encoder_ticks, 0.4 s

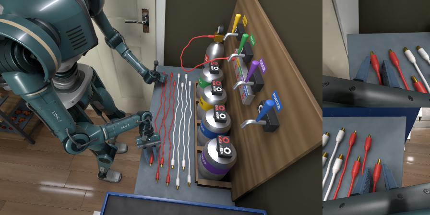R joints 11 15 -48 79 -20 -94 -64, 386 -239 16, 23 -63 -74, -94 -35 0, 28. L joints 6 25 -43 75 -33 -83 -63, 390 378 15, 35 78 -52, 91 -41 0, 28. Torso joints 480. Base. Camera 454 -582 839, -5 63 -78, 99 10 2
2175,2220,1501,2946,1825,979,1316,28,2112,2336,1562,2902,1669,1101,1329,28,480,0,0,2048

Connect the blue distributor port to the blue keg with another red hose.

2173,2222,1504,2948,1831,983,1314,0,2113,2334,1562,2898,1671,1104,1330,28,479,0,0,2048
